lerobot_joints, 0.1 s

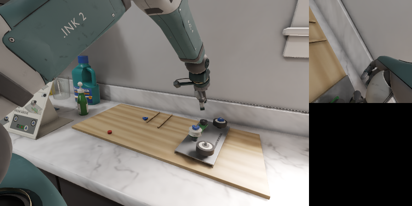R joints 1 42 83 15 -26, 750 -12 105, 9 -26 -96, 94 33 0, 19, tips 16 23 107, 17 71 108, 6 44 74. Torso joints 689. Base. Camera 83 -232 362, 76 55 -34, 59 -80 3
{"j1.pos": 0.9, "j2.pos": 42.5, "j3.pos": 82.7, "j4.pos": 14.8, "j5.pos": -25.6, "grip.pos": 20, "thumb_x.pos": 16.4, "thumb_y.pos": 22.9, "thumb_z.pos": 106.7, "index_x.pos": 17.0, "index_y.pos": 70.6, "index_z.pos": 107.8, "middle_x.pos": 6.1, "middle_y.pos": 43.6, "middle_z.pos": 74.2, "t1.pos": 688.9, "forward.pos": 0.0, "left.pos": 0.0, "turn_left.pos": 0.0}

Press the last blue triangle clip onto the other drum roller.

{"j1.pos": -3.3, "j2.pos": 40.0, "j3.pos": 87.1, "j4.pos": 13.4, "j5.pos": -23.9, "grip.pos": 20, "thumb_x.pos": 16.1, "thumb_y.pos": 23.4, "thumb_z.pos": 107.0, "index_x.pos": 17.1, "index_y.pos": 70.5, "index_z.pos": 107.7, "middle_x.pos": 6.2, "middle_y.pos": 43.1, "middle_z.pos": 74.1, "t1.pos": 688.8, "forward.pos": 0.0, "left.pos": 0.0, "turn_left.pos": 0.0}
